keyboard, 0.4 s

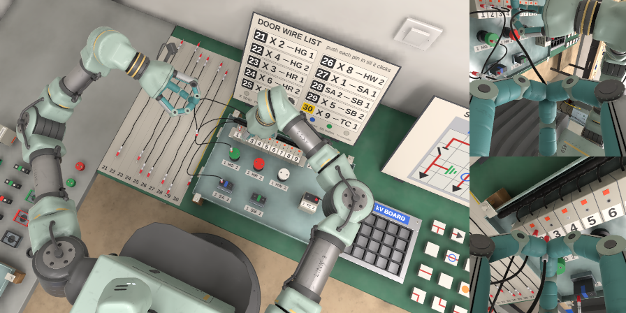R 56 1077 379, -14 99 6, 11 8 -99, 0, tips 0 -9 132, 6 3 132, -6 5 132. L -99 888 385, 77 53 -34, 63 -69 35, 0, tips 0 5 133, 6 -5 134, -9 -5 130. Base. Camera 1196, 0 96 27, 100 0 0

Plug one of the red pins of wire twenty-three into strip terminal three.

R> d3 f12 k2 l2 z2 middle -1 -1 0
